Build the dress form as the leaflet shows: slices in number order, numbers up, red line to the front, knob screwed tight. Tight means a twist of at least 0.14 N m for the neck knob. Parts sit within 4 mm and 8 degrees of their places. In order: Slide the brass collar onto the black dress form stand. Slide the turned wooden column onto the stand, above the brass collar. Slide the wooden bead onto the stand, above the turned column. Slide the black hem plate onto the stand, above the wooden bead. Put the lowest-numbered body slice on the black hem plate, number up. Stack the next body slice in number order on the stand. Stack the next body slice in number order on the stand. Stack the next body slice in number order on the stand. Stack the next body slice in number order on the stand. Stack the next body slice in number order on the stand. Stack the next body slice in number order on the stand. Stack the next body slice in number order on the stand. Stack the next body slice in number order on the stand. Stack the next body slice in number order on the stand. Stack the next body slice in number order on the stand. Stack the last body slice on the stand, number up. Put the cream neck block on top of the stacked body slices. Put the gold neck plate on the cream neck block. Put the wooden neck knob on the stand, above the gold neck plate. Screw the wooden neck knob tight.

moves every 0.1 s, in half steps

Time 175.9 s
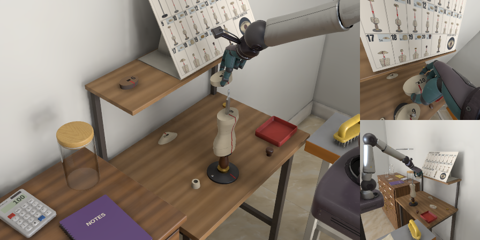C537 R529681549469595501503500600039t515510624i515583625m506545563r490542556l478542551e610593476

R515440415500502500500
R525474417
R527502432
R523512451
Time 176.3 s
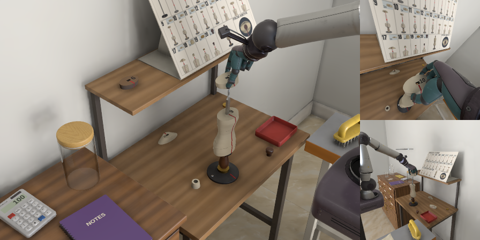C537 R532677535469595501503500600039t515510624i515583625m506545563r490542556l478542551e620592468

R515510472
R508506489
hold
hold
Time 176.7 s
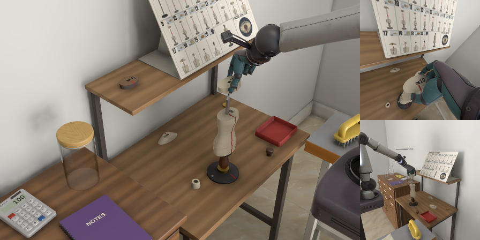C537 R533678533469595501503500600039t515510624i515583625m506545563r490542556l478542551e622592466

hold
R504506503498494500500
R505512505498490500500
R505520505498490500500
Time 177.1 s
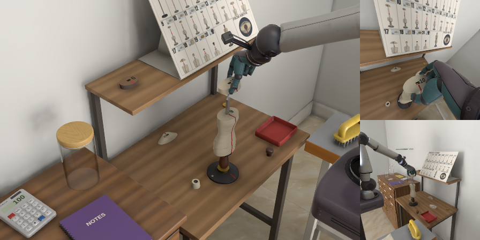C537 R534679533469595499499501600039t515510624i515583625m506545563r490542556l478542551e622592466

R504522503
R502528502
R502532500
R502538500
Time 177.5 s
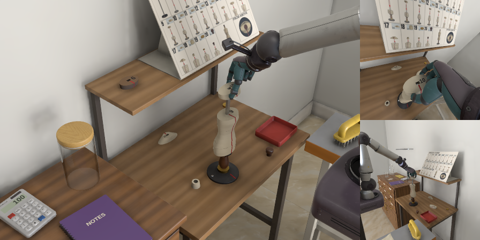C537 R534685534469595498498501600039t515510624i515583625m506545563r490542556l478542551e620592468

R502542500
R502550500
R502558498
R502562500
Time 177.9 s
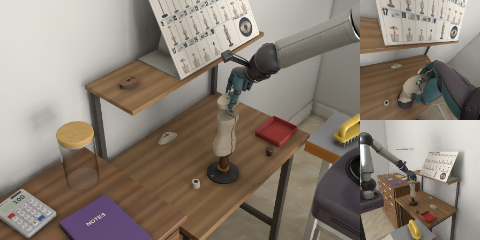C537 R534694534469595498498501600039t515510624i515583625m506545563r490542556l478542551e615592471

R502564500
R502552500
R502536498
hold
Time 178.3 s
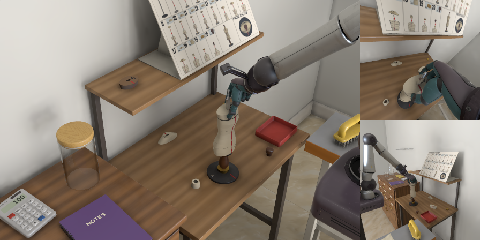C537 R534703534469595498498501600039t515510624i515583625m506545563r490542556l478542551e609593475

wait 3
R504500501t500506500i500495500
Rt500499500i500499500
R506500501t500498500i500502500
R508500501t500496500i500504500
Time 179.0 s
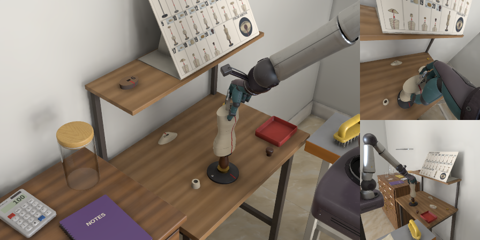C537 R534703534469595498498501600041t515508624i515584625m506545563r490542556l478542551e609594475

R521498508500496500500t499494500i500507500m500499503r500499502l500499501
R533496518500490500500t500495500m500500506r500498506l501497503
R550504536500480500500t500498500i500503500m500500506r500500505l500499504
R562518552502470500500m500500506r500499503l500499503
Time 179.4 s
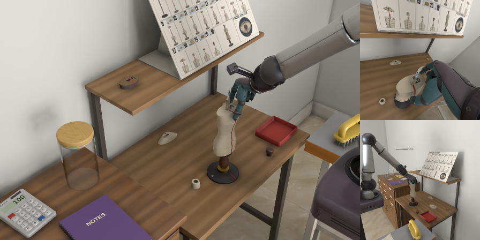C537 R539703536470595497492501600049t515503625i515590625m506544568r490541560l478540554e611593474

R554538575502462500500m500499505r500500502l500501504
R538556592500458500500m500499504r500500502l501499504
R512560612500458500500r500500502l501499504e433532600
R496560621500462500500r500500502e433544614
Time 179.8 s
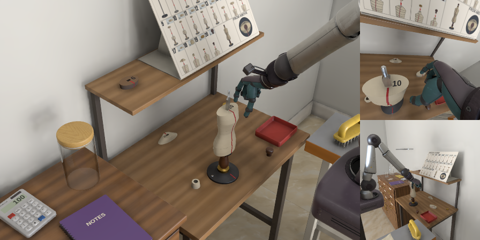C537 R546710549471595491472501596048t515504625i515590625m506543573r490541563l478540558e606596485

R487564618500466500500m500500501r500500502
R484574611500472502500r500500502
R488588599502476502500
R492600590502478502500r500500501
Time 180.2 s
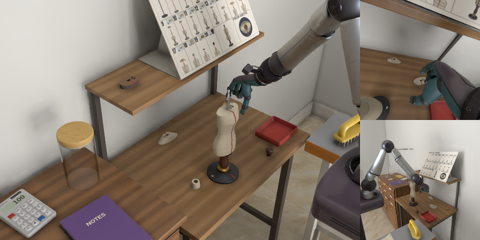C537 R544725571474595484451501587048t515504625i515590625m506543574r490540565l478539559e595607507

R496610581502480502500
R497614573502482500500
R497606562502484500500
R498592555502486502500
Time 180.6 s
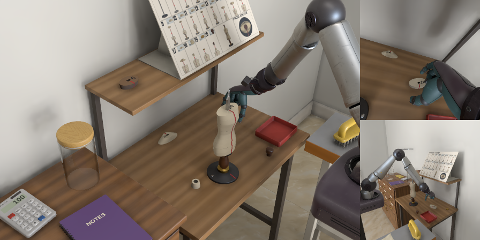C537 R543742583476595481442501581048t515504625i515590625m506543574r490540566l478539559e590624525

R498570542502490502500
R501552531502494500500
R499530516502496500500
hold
